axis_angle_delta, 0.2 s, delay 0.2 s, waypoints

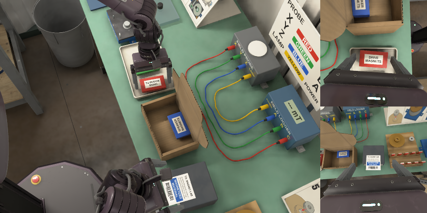R 466 -156 202, 59 8 -80, 13 -99 0, 110. L 512 239 29, 0 -34 -94, -100 3 0, 104. Base. Camera 385 -351 1142, 11 40 -91, 97 -24 1

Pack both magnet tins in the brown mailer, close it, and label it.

right position: 0.0 0.0 0.0; rotation: 0.11 0.09 -0.99 0.4
left position: 0.0 0.0 0.1; rotation: 0.30 0.64 0.71 0.5; gripper: 6.4
base: 0.0 0.1 0.0
